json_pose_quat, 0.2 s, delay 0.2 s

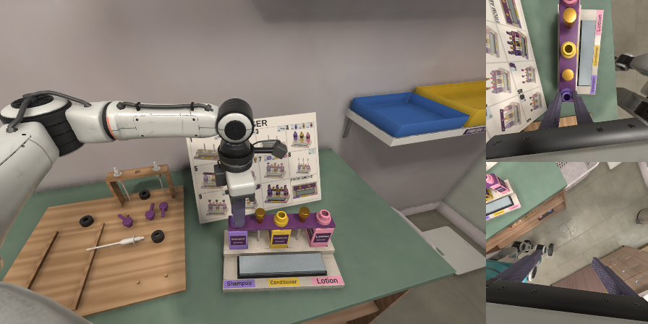R 297 -412 387, 0 0 -100, 0 -100 0, 128. L 435 193 152, 0 0 -100, -79 -61 0, 27. Base. Head 26 38. Camera 147 38 575, 71 34 -62, 44 -90 0
{"right": {"position": [0.297, -0.412, 0.387], "rotation": [0.000, -1.000, 0.000, 0.000], "gripper": 0.128}, "left": {"position": [0.435, 0.193, 0.152], "rotation": [0.001, -0.899, 0.439, -0.001], "gripper": 0.027}, "base": [0.000, 0.000, 0.000], "head": [0.453, 0.663]}

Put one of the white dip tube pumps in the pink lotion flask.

{"left": {"position": [0.435, 0.193, 0.167]}}
